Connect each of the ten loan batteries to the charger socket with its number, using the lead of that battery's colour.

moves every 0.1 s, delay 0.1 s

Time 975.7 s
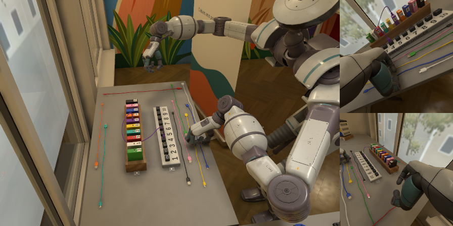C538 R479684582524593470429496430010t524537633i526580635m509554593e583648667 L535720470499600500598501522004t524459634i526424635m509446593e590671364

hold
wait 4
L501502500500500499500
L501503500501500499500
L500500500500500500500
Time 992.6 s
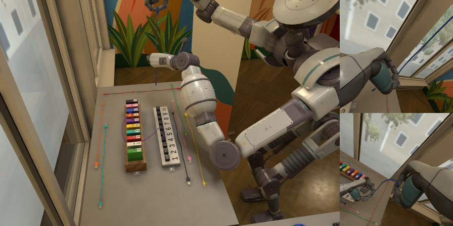C538 R483597575500600500401500485000t524545634i528567636m509556578e556617650 L483652560486542589599501515000t524452632i528433634m509446584e556692426

Lt500509501i499491501m500500503
Lm500500506
Lm500500505
hold
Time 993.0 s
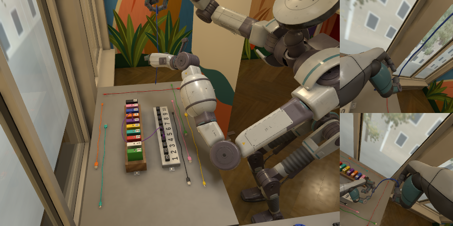C538 R483597574500600500401500485000t524545634i528567636m509556578e556617650 L483652560486542589599501515009t524463633i526421635m509446591e556692426

hold
L500499498t500499500
L502494485e501496486
L503490472499500500500e502491474
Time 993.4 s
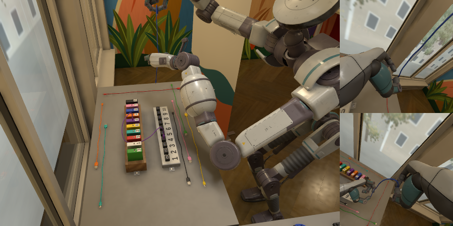C538 R483597575500600500401500485000t524545634i528567636m509556578e556618650 L483652560486542589599501515009t524463633i526421635m509446593e556691424

L503496466493501500500e501483467
L501508470487503500500
L498521481483504499500
L495530493481504499500
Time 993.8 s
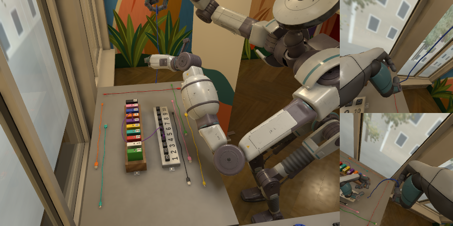C538 R483597574500600500401500485000t524545634i528567636m509556578e556618650 L484653546488553584599503513009t524463633i526421635m509446593e556683412

L494533498481504499500e490478496
L495532499481504500500
L495532497481504500500
L496532498481504500500
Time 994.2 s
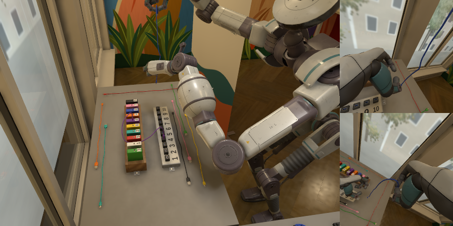C538 R483597575500600500401500485000t524545634i528567636m509556578e556618650 L482668545493574567600505506009t524462633i526421635m509446593e552676411

L495531499481504499500e489482507
L496530499482504499500e489482508
L496525499485503500500e491486508
L497519499489502500500
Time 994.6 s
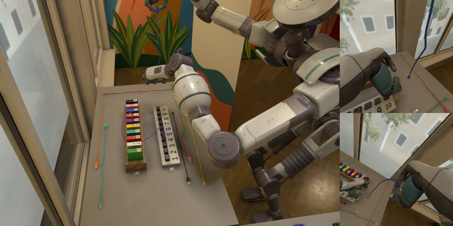C538 R483597575500600500401500485000t524545634i528567636m509556578e556618650 L481682543497589545600504499009t524462633i526421635m509446593e548670414

L499509500494501500500
hold
hold
hold
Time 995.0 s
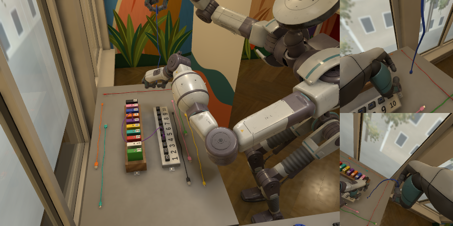C538 R483597574500600500401500485000t524545634i528567636m509556578e556617650 L480686543497592539600504497009t524462633i526421635m509446593e547669415

hold
hold
hold
hold
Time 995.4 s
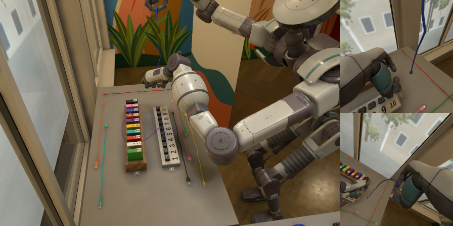C538 R483597574500600500401500485000t524545634i528567636m509556578e556617650 L480686543497592539600504497009t524462633i526421635m509446593e547668416

hold
L498501509498504500500
L497501519496508501500
L499501527495509501500
